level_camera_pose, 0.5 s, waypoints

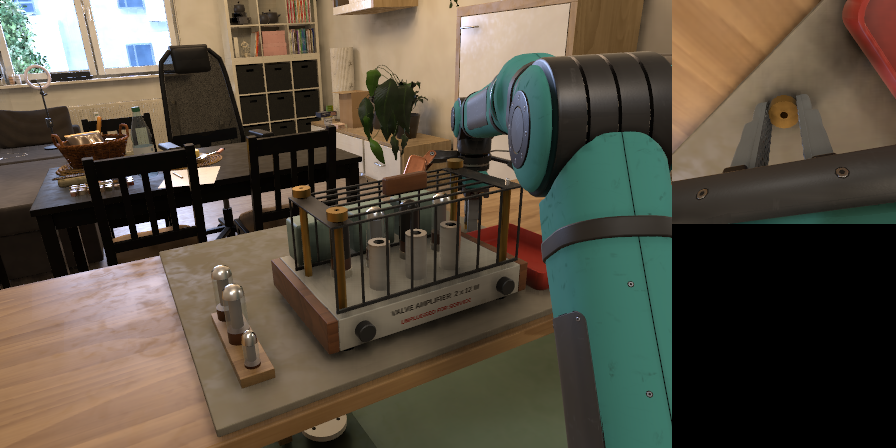R 270 371 964, 0 100 0, -9 0 -100, 24. Camera 399, -2 35 94, 100 6 0
R567593491500600500491500400024

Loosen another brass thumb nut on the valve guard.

R568590491500600500489500401038
